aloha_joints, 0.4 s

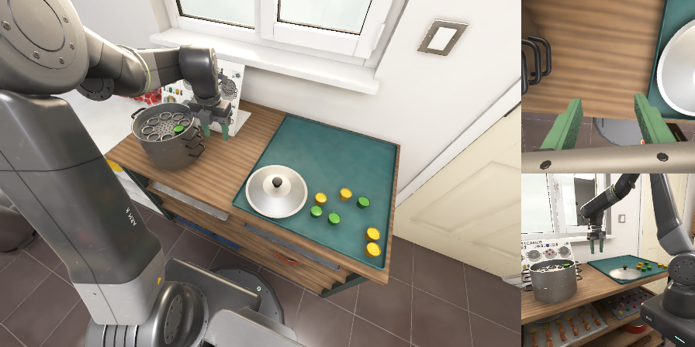R joints 70 30 82 0 68 14, 168 -481 988, 1 0 -100, -100 -10 -1, 54. Torso joints 414. Base. Camera -144 -71 1446, 21 -55 -81, -93 -36 0
[1.221, 0.522, 1.427, 0.009, 1.189, 0.251, 0.49, 0.414, 0.000, 0.000, 0.000]

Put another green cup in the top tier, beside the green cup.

[1.407, 0.513, 1.551, -0.003, 1.073, -0.046, 0.49, 0.414, 0.000, 0.000, 0.000]
